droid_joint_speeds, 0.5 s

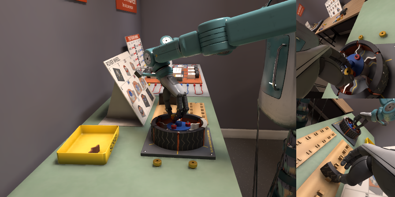R joints 51 46 -34 64 92 -91 -86, 494 -358 93, 0 0 -100, 1 100 0, 24, tips 15 27 125, 24 66 125, 7 66 125. L joints 81 -14 -99 35 94 -111 -167, 449 24 80, 0 -1 -100, 79 -62 0, 18, tips 15 -30 124, 24 -62 125, 6 -63 125. Torso joints 341. Base. Camera 421 888 387, 13 -95 -27, -99 -13 -2

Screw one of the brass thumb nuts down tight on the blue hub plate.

[0.00, 0.00, 0.00, 0.00, 0.00, 0.00, 0.00, 0.75, 0.000, 0.000, 0.000, 0.000, 0.000, 0.000, 0.000, 0.000, 0.000, -0.06, 0.24, 0.30, 0.03, 0.31, 0.20, 1.01, 0.74, 0.002, 0.017, 0.003, 0.002, -0.015, 0.002, 0.000, -0.013, 0.002, -0.001, 0.000, 0.000, 0.000]
